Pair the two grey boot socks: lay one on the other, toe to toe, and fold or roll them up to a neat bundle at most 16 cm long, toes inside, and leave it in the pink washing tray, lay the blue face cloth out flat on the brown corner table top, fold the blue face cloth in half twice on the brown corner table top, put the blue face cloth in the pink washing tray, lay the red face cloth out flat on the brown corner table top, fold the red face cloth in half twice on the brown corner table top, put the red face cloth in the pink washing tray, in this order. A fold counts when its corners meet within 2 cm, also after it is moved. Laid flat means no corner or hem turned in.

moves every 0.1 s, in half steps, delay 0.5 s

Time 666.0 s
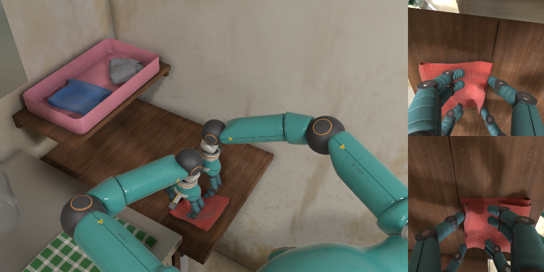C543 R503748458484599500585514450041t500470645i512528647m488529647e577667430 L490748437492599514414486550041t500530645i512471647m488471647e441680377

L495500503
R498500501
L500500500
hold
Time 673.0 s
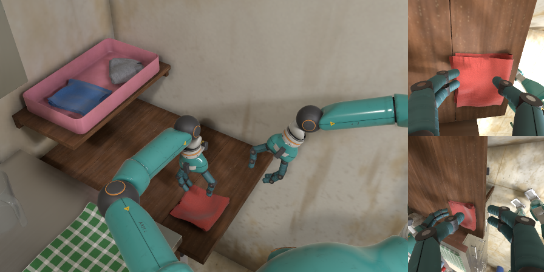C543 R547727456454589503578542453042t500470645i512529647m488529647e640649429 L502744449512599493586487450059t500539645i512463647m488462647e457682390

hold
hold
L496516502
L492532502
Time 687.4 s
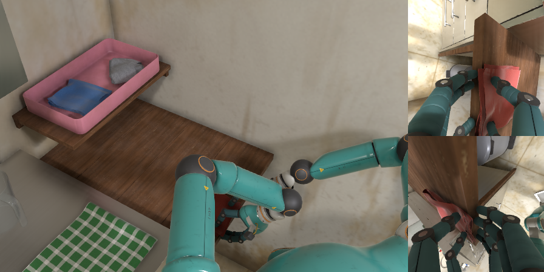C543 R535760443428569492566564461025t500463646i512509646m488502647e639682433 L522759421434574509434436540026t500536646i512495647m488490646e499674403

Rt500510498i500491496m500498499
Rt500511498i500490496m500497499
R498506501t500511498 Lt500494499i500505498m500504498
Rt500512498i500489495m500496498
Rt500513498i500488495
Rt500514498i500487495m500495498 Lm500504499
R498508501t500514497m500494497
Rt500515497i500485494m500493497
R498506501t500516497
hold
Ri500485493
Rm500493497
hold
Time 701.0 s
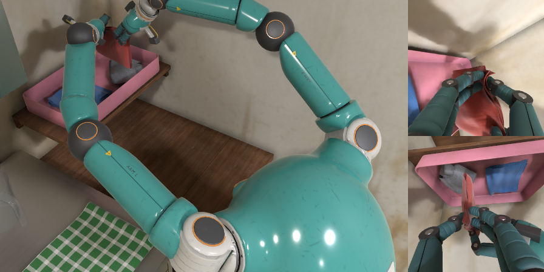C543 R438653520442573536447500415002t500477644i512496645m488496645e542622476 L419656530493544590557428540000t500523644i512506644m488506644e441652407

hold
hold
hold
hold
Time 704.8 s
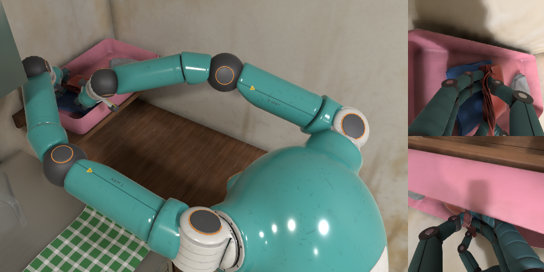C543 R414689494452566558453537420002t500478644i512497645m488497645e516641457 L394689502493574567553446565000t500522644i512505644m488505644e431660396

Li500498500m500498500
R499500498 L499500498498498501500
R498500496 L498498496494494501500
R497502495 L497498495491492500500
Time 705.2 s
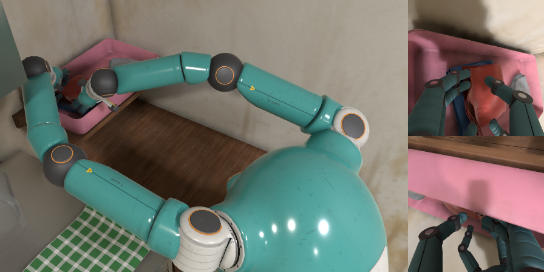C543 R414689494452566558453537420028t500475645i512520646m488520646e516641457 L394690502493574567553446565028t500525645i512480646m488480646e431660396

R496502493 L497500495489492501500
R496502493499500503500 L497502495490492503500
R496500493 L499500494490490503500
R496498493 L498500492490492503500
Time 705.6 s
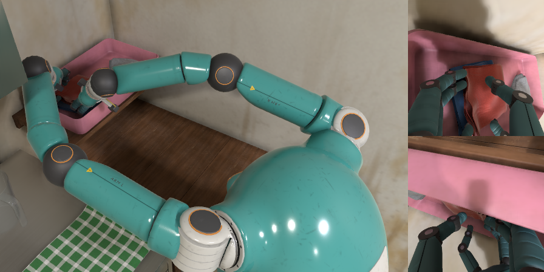C543 R414689493452566559453537420033t500475645i512524647m488524646e516641456 L394689501491575565552448568032t500525646i512476647m488476647e431660397

R496500493498500501500 L498498492491494505500
R496502493496500502500 L496498493490494507500
R496500493496500505500 L497496495490496507500
R496498493496500505500 L499498494490498507500
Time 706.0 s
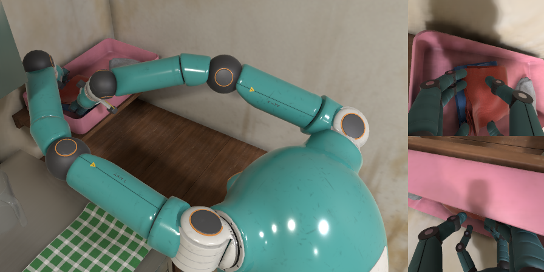C543 R413689492451565558452536420033t500475645i512524647m488524646e516642456 L393690500485580558548454575032t500525646i512476647m488476647e433657399

R497496495496500502500 L499498494490500510500
R497498495496500502500 L498498496491500509500
R499500494496500502500 L497498495491498509500
R498500496496500502500 L498498496494498506500
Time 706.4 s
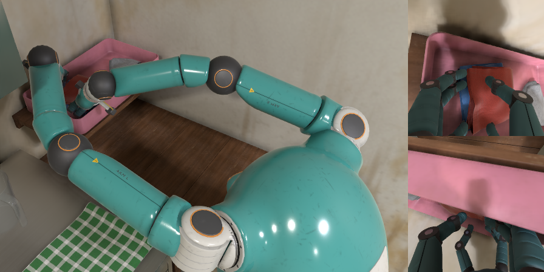C543 R412689490451566557452534419033t500475645i512524647m488524646e515642455 L393689498480583553547461579032t500525646i512476647m488476647e434655400

L499498498497500504500
R500500500
L500500500
hold
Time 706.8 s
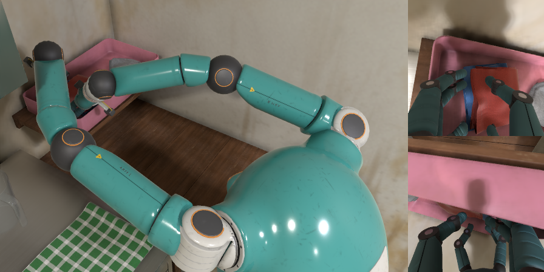C543 R412689489449566555451531418033t500475645i512524647m488524646e515642455 L392689497474585547549470582032t500525646i512476647m488476647e435654401

hold
hold
R506482494494500501500 L497500504
R513462491488500499500 L495500507502498504500
R519446490486502499500 L496500509503498505500
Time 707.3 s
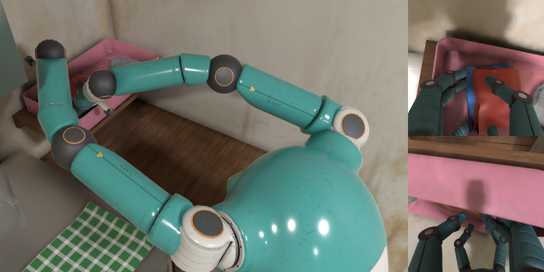C543 R412689489449566555451530418033t500475645i512524647m488524646e516641455 L392688497472585545549473583032t500525646i512476647m488476647e436653402

R522444486483502498500 L496504509506498506500
R525444487480502497500 L494508510506498506500
R529450491478502496500 L495508507504498507500
R533464494476500497500 L498508505
R534476495475500495500 L500508504502498504500
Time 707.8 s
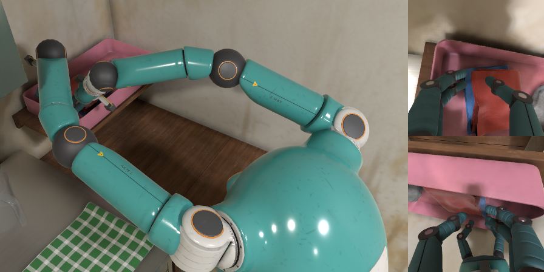C543 R413683487449569551451525417033t500475645i512524647m488524646e517638456 L391688498470584545549473583032t500525646i512476647m488476647e436653403

R531482499477500494500 L499508503
R525486500480500497500 L498506501
R520490499485500497500 L498504501501500502500
R515492499487500498500 L501504502
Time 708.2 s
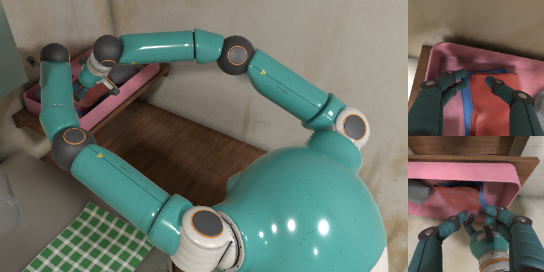C543 R419672485451577540450513414033t500475645i512524647m488524646e522631460 L390690500466581548549472583032t500525646i512476647m488476647e435654402

R509496500
hold
hold
hold
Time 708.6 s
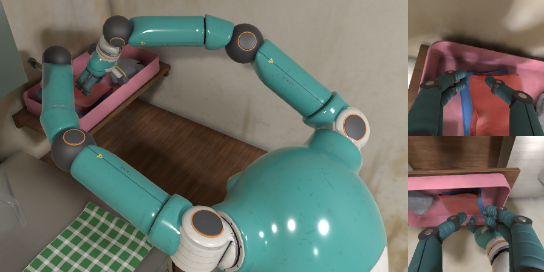C543 R426668484453584527450500413033t500475645i512524647m488524646e527627466 L390691500464580548549472583032t500525646i512476647m488476647e435654402

L502502504
L502504508
L503502510
L503500510
L503500510
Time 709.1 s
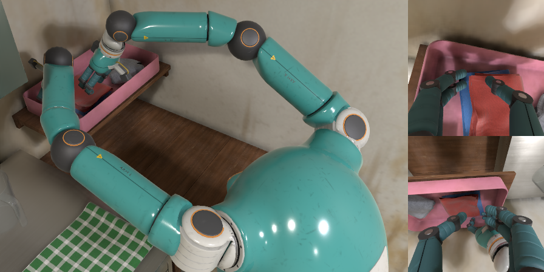C543 R428668484454586523450496413033t500475645i512524647m488524646e529626468 L390692500464580548549472583032t500525646i512476647m488476647e435655402

L501500511
L502500512
L503500510
L500498504
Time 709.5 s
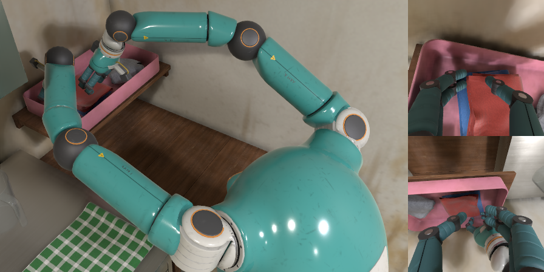C543 R427668484454586523450496413033t500475645i512524647m488524646e529626468 L391692502464580548549472583032t500525646i512476647m488476647e436655403

L501498502
hold
hold
L500498504501498502500
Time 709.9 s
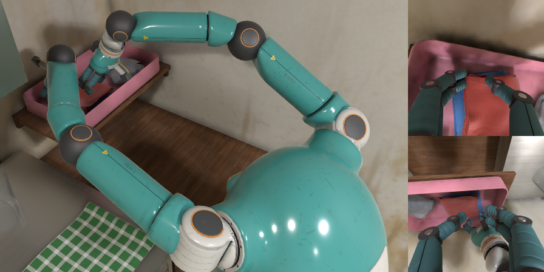C543 R427668484454586523450497413033t500475645i512524647m488524646e529626468 L391692504464580548549472583032t500525646i512476647m488476647e438656406

L502496508
L504490507
L501484502
L500482496499502498500
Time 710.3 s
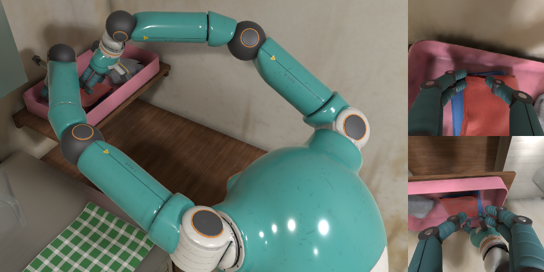C543 R427668484454586523450497413033t500475645i512524647m488524646e529626468 L391692505464580548549472583032t500525646i512476647m488476647e438655407

L500482491498502496500
L498482492
L501484493499500498500
L501486493499500498500
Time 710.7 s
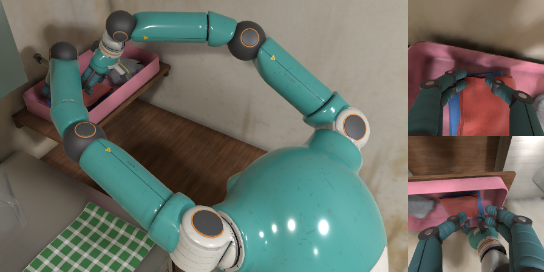C543 R428668484454586523450496413033t500475645i512524647m488524646e529626468 L392690506463579548548472583032t500525646i512476647m488476647e439655408

L499486494499500498500
L500492496
hold
hold
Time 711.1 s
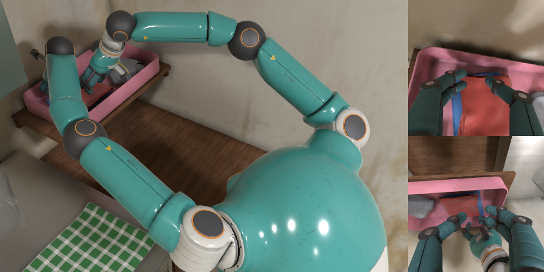C543 R427668484454586523450496413033t500475645i512524647m488524646e529626468 L392686504465581548549472583032t500525646i512476647m488476647e440653408

hold
L501492486495502496500
L504482473492504493500
L503480471494504492500
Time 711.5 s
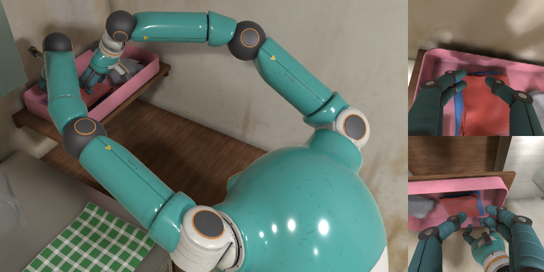C543 R428668484454586523450496413033t500475645i512524647m488524646e529626468 L392684503465581547548472583032t500525646i512476647m488476647e440652408

L504486478494504494500
L502492487
hold
hold
R512500514 L499510503497498506500
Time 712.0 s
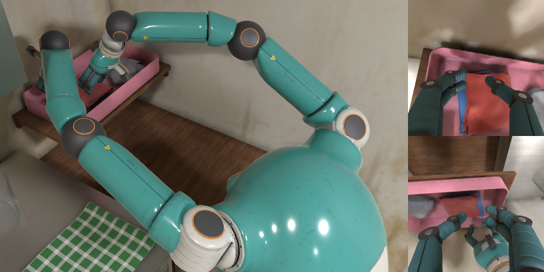C543 R427668484454586523450496413033t500475645i512524647m488524646e529626468 L392682499469584545549474583032t500525646i512476647m488476647e439650406

R527500529 L498520505496498514500
R536498537 L499526507495498516500
R537498539 L499526507496496518500
R536500537 L499526507496496518500
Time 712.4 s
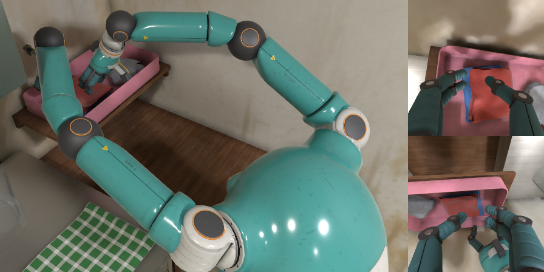C543 R427668484454586523450496413033t500475645i512524647m488524646e529626468 L393681497471585544550474583032t500525646i512476647m488476647e439649405

R531500533 L497524506495498516500
R527500529 L498524508496498514500
R522500524 L499526507496500514500
R519500519 L499524507498500513500
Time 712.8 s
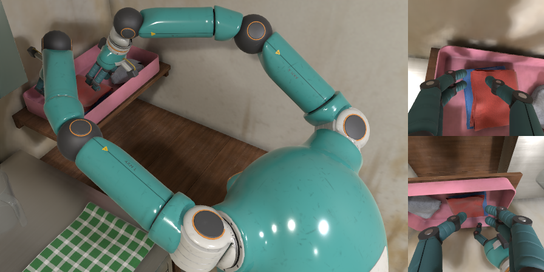C543 R432668489454586523450497413033t500475645i512524647m488524646e534623473 L392684498464584541550481584032t500525646i512476647m488476647e438650405

R515500515 L498520505499500510500
L499512503
R501500502
hold
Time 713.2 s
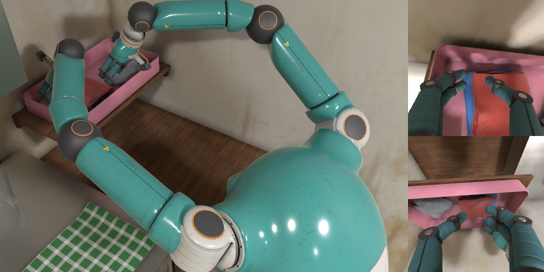C543 R439668496454586523450496413033t500475645i512524647m488524646e541621480 L391689499453580538550490586032t500525646i512476647m488476647e438652405

R500500500
hold
hold
L502500504498498501500
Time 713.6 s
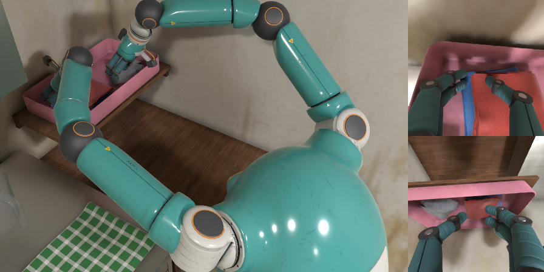C543 R443668500454586523450496413033t500475645i512524647m488524646e544620482 L391694501447577536551495586032t500525646i512476647m488476647e438653406

L502500508
L503500510
L503500510
L503500510
L501500511
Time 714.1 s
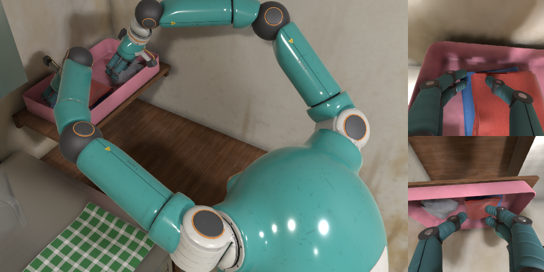C543 R443668500454586523450496413033t500475645i512524647m488524646e544620482 L391694501447577536551495586032t500525646i512476647m488476647e438653406

L501500511
L501500511
L500500509
L500500509
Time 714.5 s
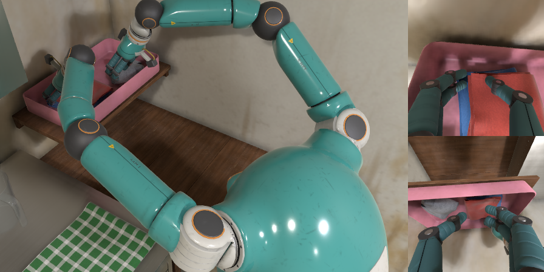C543 R443668500454586523450496413033t500475645i512524647m488524646e544620482 L392694503447577535550495586032t500525646i512476647m488476647e440654409

hold
hold
hold
L499500498t500498500i500502500m500502500
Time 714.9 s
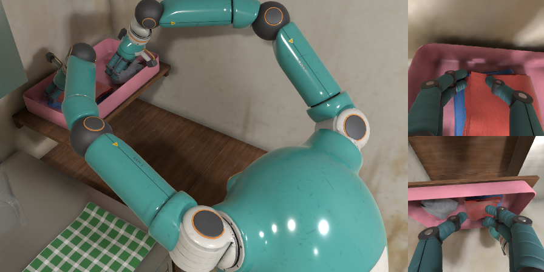C543 R443668500454586523450496413033t500475645i512524647m488524646e544620482 L392694505447577535550495586032t500525646i512476647m488476647e442654412

L498500496t500493498i500505499m500504499
L497502495t500487496i500509498m500509498
L497502495t500484494i500512496m500512496
Lt500487496i500511497m500511497
Lt500493498i500507498
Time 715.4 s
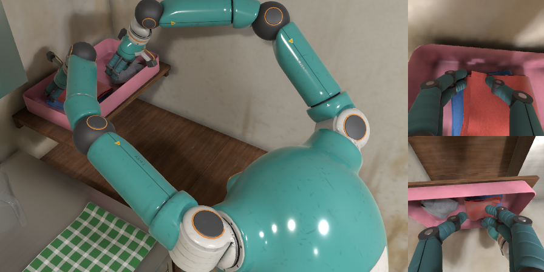C543 R443668500454586523450496413033t500475645i512524647m488524646e544620482 L392694506447577535550495586032t500525646i512476647m488476647e443655413

L500498500t500511505i500494503m500494503
hold
L500498500i500492503
L500500500
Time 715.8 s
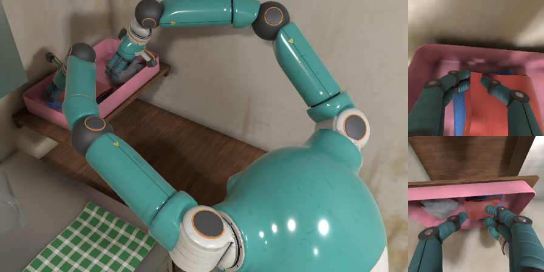C543 R443668500454586523450496413033t500475645i512524647m488524646e544620482 L392694505447577535550495586014t500514642i512483645m488483645e443655412

hold
hold
L500496500
L500492500
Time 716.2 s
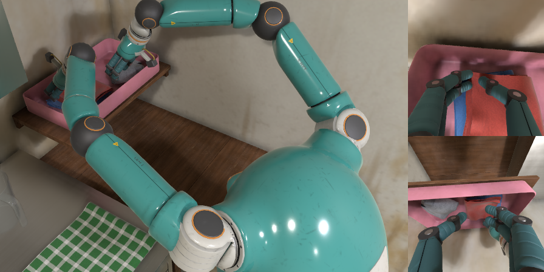C543 R443668500454586523450496413033t500475645i512524647m488524646e544620482 L391694505447577535550495586015t500516644i512484646m488484645e443654412

L500486500
L500484500
L500478500
L502476499
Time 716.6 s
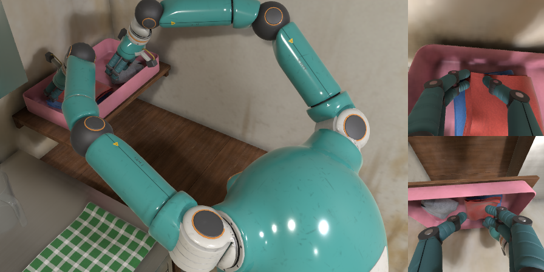C543 R443668500454586523450496413033t500475645i512524647m488524646e544620482 L391693505447577535550495586022t500521646i512481647m488481646e443654412

L503474494
L507476487
L509484479
L510492476
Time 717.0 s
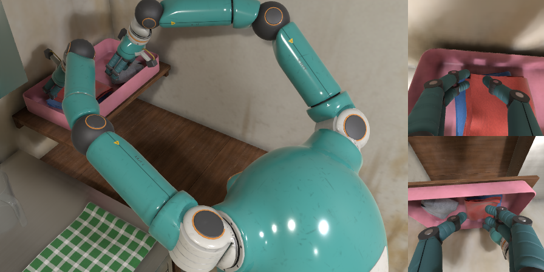C543 R443668500454586523450496413033t500475645i512524647m488524646e544620482 L391690505447577535550495586022t500521646i512481647m488481646e443653412

L509496479
L508500485
L504500491
hold
